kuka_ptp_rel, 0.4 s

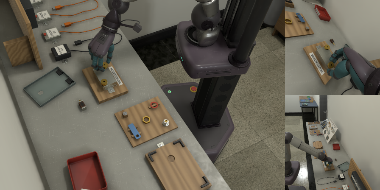R joints 9 14 18 114 40 29 -71, 482 138 61, -1 -1 -100, 68 73 -1, 30, tips 15 24 124, 24 69 125, 6 69 125, -10 40 66, -22 39 60. Torso joints 590. Base. Camera 526 983 1013, -14 -58 -80, -99 16 6

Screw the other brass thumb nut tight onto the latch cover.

PTP_REL {A1 0.69, A2 12.91, A3 2.12, A4 -17.80, A5 -12.25, A6 30.56, A7 -28.24}
GRIP(29.8)
